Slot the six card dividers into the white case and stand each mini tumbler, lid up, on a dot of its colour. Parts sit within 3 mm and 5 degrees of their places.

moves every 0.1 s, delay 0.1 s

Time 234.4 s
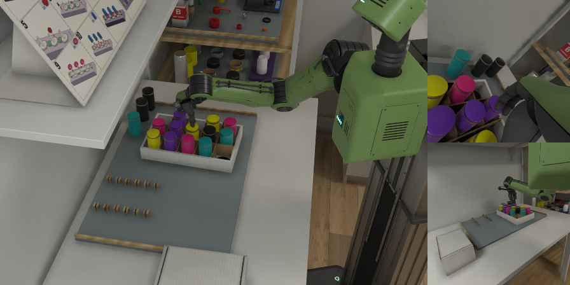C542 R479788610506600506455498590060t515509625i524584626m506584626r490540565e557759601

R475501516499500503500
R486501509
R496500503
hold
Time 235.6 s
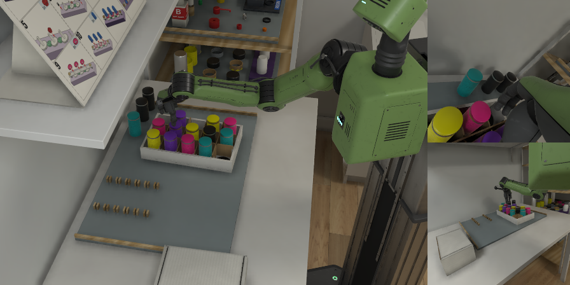C542 R462788606502600504450497586059t515510625i524584626m506584626r490540566e544757594

R500500499 B500500553
B500500560
B500500566
R500499499 B500500572
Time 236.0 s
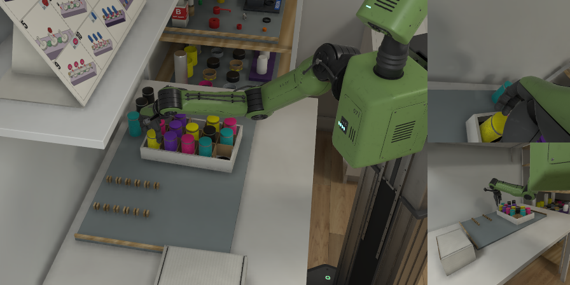C542 R451788584502600505438498579059t515510625i524584626m506584626r490540566e535757585

B500500576
B500500579
R500500499 B500500581
B500500584
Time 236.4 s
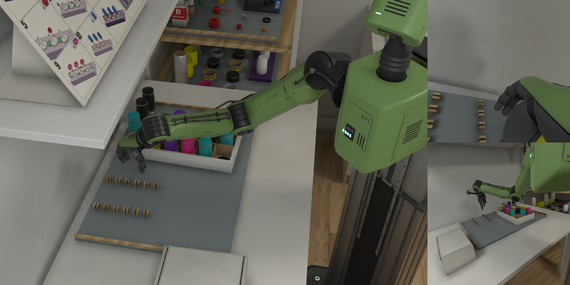C542 R440788547501600505423498563059t515510625i524584626m506584626r490540566e522757566

B500500585
B500500586
B500500584
B500500583
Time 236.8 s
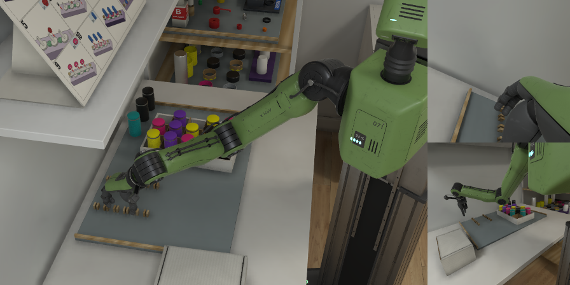C542 R438788497500600505408498539059t515510625i524584626m506584626r490540566e511757535

B500500579
B500500576
B500500571
B500500566
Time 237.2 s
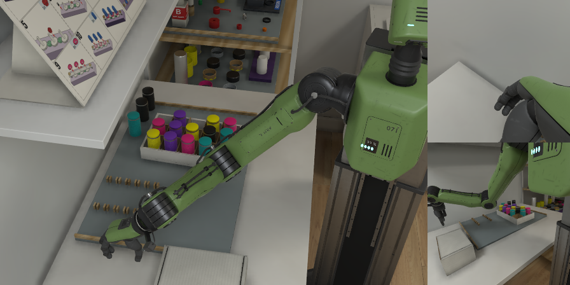C542 R445788462499600505402498520059t515510625i524584626m506584626r490540566e509757517

B500500560
B500500552
R500500500 B500500545
R500500501 B500500537
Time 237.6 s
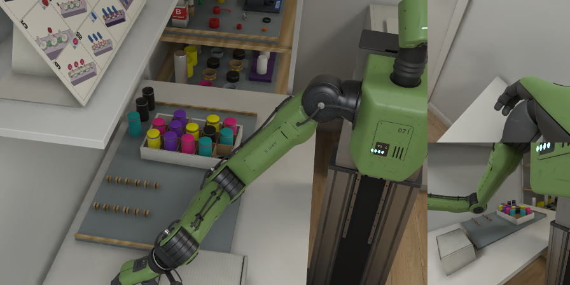C542 R458788432498600504400498502059t515510625i524584626m506584626r490540566e510757498

B500500529
B500500521
R500500500 B500500512
R499500501 B498500504
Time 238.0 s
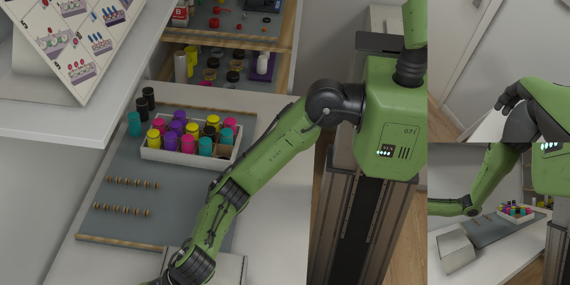C542 R466788418497600504400497493059t515510625i524584626m506584626r490540566e512757488

B489500500
B476500499
B461500499
B450500498
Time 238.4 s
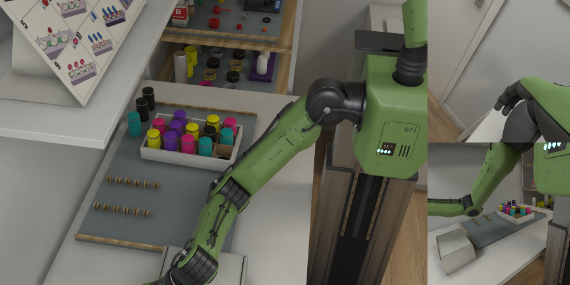C542 R467789423497600505400497492059t515510625i524584626m506584626r490540566e514757497

B442500498
R501499501 B439500498
B439500499
B443500499
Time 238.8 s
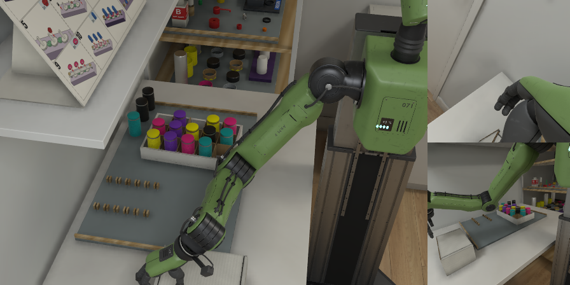C542 R472788449497600504400497493059t515510625i524584626m506584626r490540566e519757522

B450500499
B462500499
B475500500
B489500499
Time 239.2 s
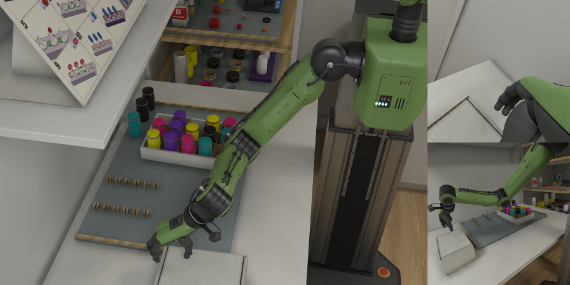C542 R475788467497600504400497493059t515510625i524584626m506584626r490540566e522757537

B498500495
B501500487
B501500476
B500500465
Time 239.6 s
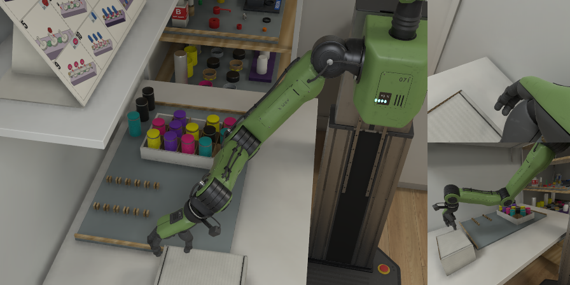C542 R473788472497600504400497495059t515510625i524584626m506584626r490540566e521757543

R499499502 B500500455
B500500447
R500500500500501500500 B500500440
B500500434
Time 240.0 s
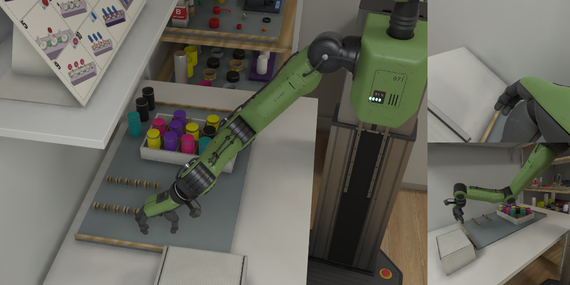C542 R462788494498600505400497509059t515510625i524584626m506584626r490540566e519756558

B500500428
R500500501 B500500423
R500500501 B500500419
B500500417
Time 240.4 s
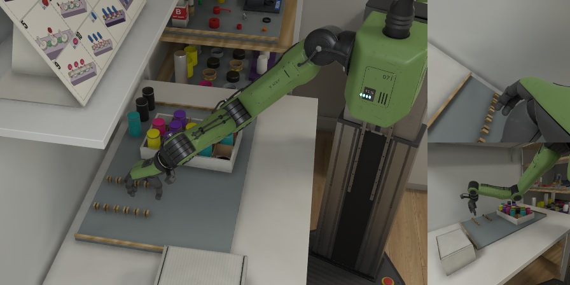C542 R450788531499600505405497531059t515510625i524584626m506584626r490540566e520756582

B500500417
B500500418
B500500419
B500500422
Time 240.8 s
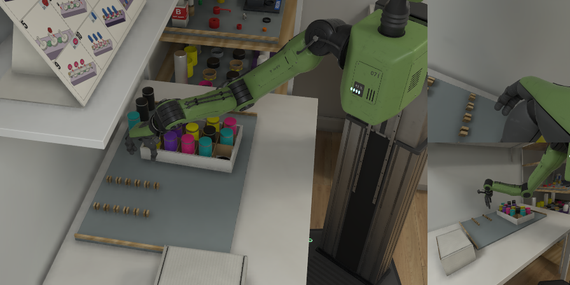C542 R447788574500600505415497553059t515510625i524584626m506584626r490540566e527756606

B500500426
B500500433
B500500439
B500500446
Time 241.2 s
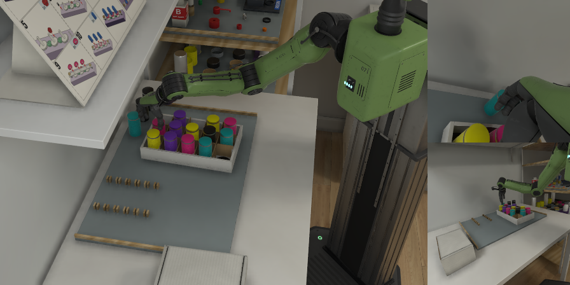C542 R453788611501600505428497570059t515510625i524584626m506584626r490540566e537756625

B500500455
R500499499 B500500464
B500500474
B500500484
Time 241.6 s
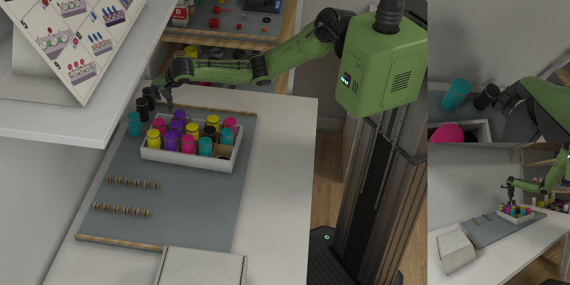C542 R460788632502600505438497578059t515510625i524584626m506584626r490540566e544756634

R500500498500499500500
hold
hold
hold
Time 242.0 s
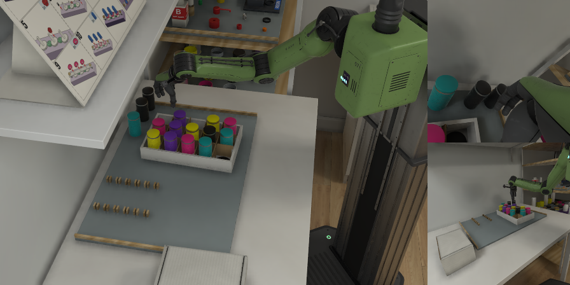C542 R461788635502600505438497579059t515510625i524584626m506584626r490540566e545757635

hold
R490502504499501501500
R478504509498501502500
R468506515497501503500
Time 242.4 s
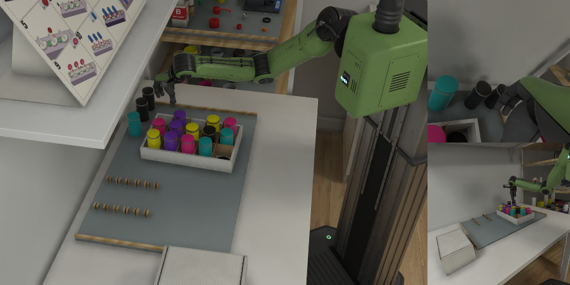C542 R458789636501600504439498579059t515510625i524584626m506584626r490540566e543755634

R464508519497502504500
R464509521496502504500
R467509520496502504500
R475507516497501504500
